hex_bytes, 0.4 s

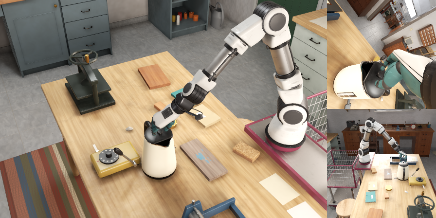R -14 1011 1105, -17 93 33, -88 1 -48, 23, tips 15 21 124, 15 73 125, 6 43 74, -10 40 66. Camera 1239, 0 63 78, 100 0 0

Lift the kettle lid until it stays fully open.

8067FC825800800800C21800800800800800800800800800800800800
